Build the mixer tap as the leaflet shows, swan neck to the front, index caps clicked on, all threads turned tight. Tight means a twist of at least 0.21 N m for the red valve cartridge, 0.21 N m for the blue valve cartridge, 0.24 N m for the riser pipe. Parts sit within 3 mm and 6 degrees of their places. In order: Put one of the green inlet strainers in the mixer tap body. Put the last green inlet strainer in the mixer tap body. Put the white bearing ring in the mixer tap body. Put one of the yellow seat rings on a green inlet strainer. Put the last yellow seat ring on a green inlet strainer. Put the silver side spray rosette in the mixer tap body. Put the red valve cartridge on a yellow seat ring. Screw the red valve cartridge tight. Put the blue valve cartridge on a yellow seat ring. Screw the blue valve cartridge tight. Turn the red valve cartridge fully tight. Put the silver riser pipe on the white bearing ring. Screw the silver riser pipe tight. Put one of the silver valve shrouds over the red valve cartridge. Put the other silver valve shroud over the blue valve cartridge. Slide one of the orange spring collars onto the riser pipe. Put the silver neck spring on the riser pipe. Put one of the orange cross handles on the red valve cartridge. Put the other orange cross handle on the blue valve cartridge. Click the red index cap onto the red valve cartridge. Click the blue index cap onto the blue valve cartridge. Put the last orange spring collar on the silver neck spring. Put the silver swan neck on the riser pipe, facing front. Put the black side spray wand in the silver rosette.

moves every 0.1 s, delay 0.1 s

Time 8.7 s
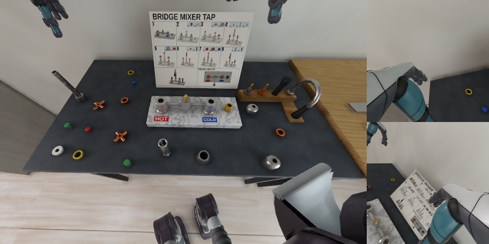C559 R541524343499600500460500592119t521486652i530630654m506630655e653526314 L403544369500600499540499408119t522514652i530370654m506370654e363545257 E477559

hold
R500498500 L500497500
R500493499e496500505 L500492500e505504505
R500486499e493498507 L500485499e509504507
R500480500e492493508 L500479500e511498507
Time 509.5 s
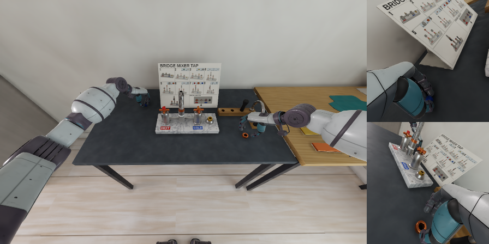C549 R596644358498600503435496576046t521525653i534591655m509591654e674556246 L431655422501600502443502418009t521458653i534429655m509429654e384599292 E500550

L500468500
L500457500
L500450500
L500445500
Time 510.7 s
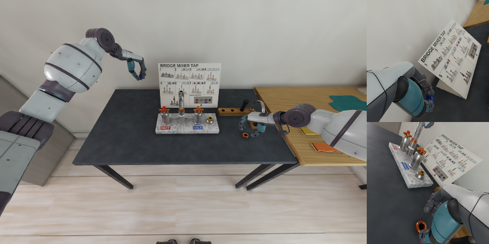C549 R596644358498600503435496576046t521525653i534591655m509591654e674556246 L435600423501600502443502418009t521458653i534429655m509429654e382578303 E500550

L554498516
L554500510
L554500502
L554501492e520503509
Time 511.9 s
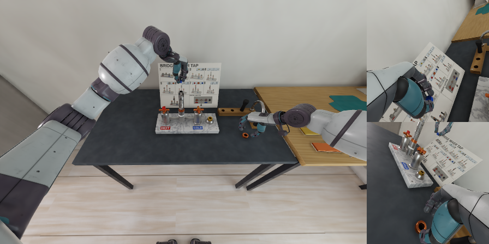C549 R596644358498600503435496576046t521525653i534591655m509591654e674556246 L500597409501600502443502418009t521458653i534429655m509429654e405584315 E500550

L535500457
L535502456
L534505457
L529516464
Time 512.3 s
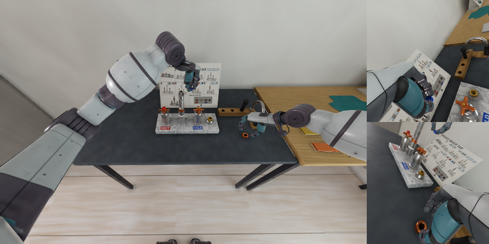C549 R596644358498600503435496576046t521525653i534591655m509591654e674556246 L513598393501600502443502418009t521458653i534429655m509429654e408588314 E500550

L523529471
L514535483
L505533493
L500525499e496509493
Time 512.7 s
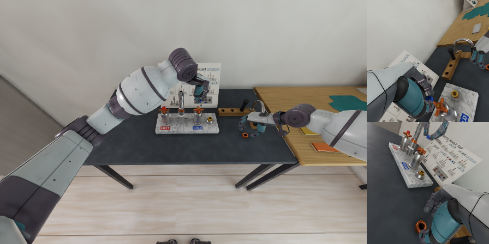C549 R596644358498600503435496576046t521525653i534591655m509591654e674556246 L525608379501600502443502418009t521458653i534429655m509429654e412596312 E500550

L499516500
L500506501
hold
hold
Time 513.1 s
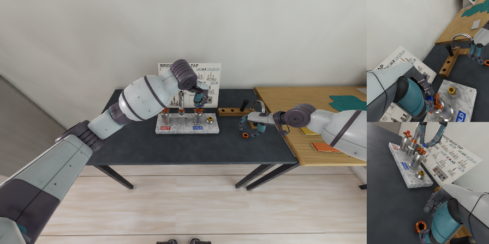C549 R596644358498600503435496576046t521525653i534591655m509591654e674556246 L525615378501600501443502418009t521458653i534429655m509429654e411599310 E500550

hold
L500502500
L499503500
L499504501
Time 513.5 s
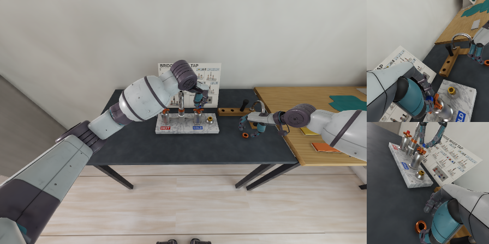C549 R596644358498600503435496576046t521525653i534591655m509591654e674556246 L525616378501600501443502418009t521458653i534429655m509429654e411599309 E500550

L499504501
hold
L499502499
L500501498
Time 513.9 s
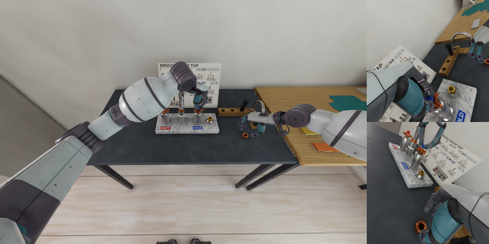C549 R596644358498600503435496576046t521525653i534591655m509591654e674556246 L525617378501600501443502418009t521458653i534429655m509429654e411600309 E500550

L501501498
L502502499
hold
L501501501
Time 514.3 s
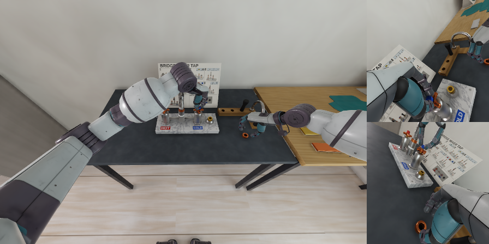C549 R596644358498600503435496576046t521525653i534591655m509591654e674556246 L525618378501600501443502418009t521458653i534429655m509429654e411600309 E500550

L501501502
L500501501
hold
L499501500
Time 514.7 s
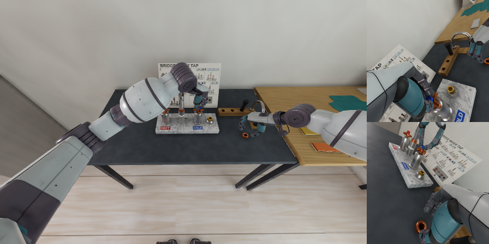C549 R596644358498600503435496576046t521525653i534591655m509591654e674556246 L525618378501600501443502418009t521458653i534429655m509429654e411600309 E500550

hold
hold
hold
L500501500t501485495i498510496m500507497
L500504500t502482494i498511496m499508496
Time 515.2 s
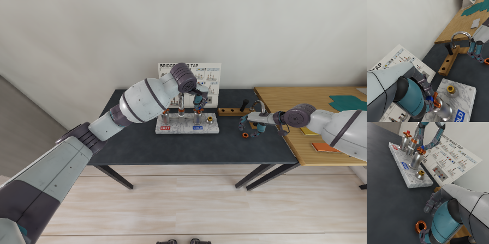C549 R596644358498600503435496576046t521525653i534591655m509591654e674556246 L525618378501600501443502418009t521458653i534429655m509429654e411600309 E500550

L500506500t502481494i498512496m499509496
L500508500
L500510501m500508497
L500511501
